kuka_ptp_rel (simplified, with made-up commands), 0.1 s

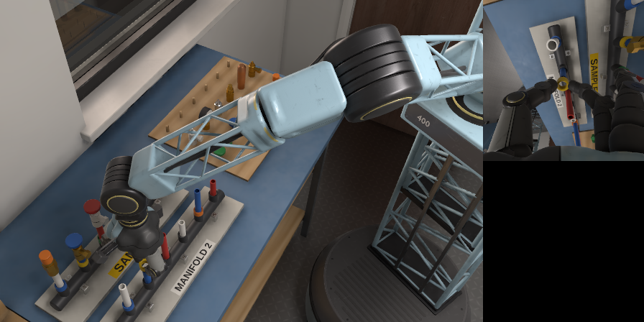R joints -4 63 -33 74 36 53 44, 851 -208 163, 0 -2 -100, 17 -98 2, 18, tips 0 -23 176, 30 99 175, 0 18 178, -30 96 176. Torso joints 710. Base. Camera 1024 362 1154, -40 -52 -75, -81 59 2

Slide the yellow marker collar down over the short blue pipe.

PTP_REL {A1 0.44, A2 0.19, A3 0.47, A4 -0.10, A5 0.34, A6 -0.34, A7 -0.38}
GRIP(3.5)
